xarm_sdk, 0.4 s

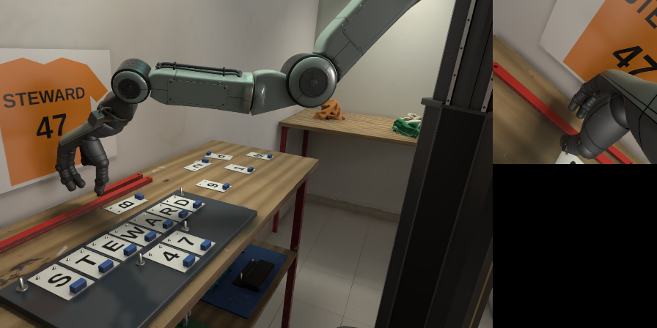R 762 -210 73, -1 1 -100, 78 -63 -1, 42, tips 20 25 148, 31 88 150, 8 84 149, -13 49 79. Base. Camera 689 551 381, -35 -88 -33, -94 35 6
arm.set_servo_cartesian([761.5, -210.3, 73.0, -179.5, -0.1, 51.1])
arm.set_gripper_position(308)
arm.move_thumb(19.5, 25.0, 148.3)
arm.move_index(30.5, 87.7, 149.8)
arm.move_middle(8.0, 83.8, 149.3)
arm.move_ring(-13.4, 48.6, 79.3)
base.move(0.0, 0.0, 0.0)

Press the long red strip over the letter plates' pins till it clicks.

arm.set_servo_cartesian([769.2, -228.0, 44.2, -180.1, 0.0, 44.0])
arm.set_gripper_position(248)
arm.move_thumb(19.8, 32.5, 147.6)
arm.move_index(30.0, 82.1, 148.8)
arm.move_middle(8.0, 82.4, 149.1)
arm.move_ring(-13.4, 48.5, 78.3)
